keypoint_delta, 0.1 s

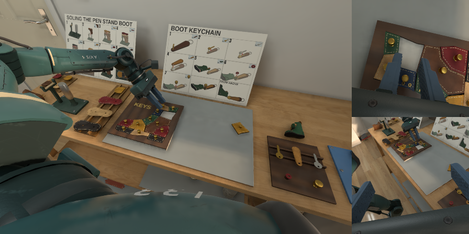R 354 131 18, -67 36 65, 69 -3 72, 110. L -61 424 470, 58 79 -19, -31 0 -95, 25. Base. Head 32 47. Camera 504, 0 73 68, 100 0 0

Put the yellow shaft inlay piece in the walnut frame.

R500500500 L539492480510498512501498515
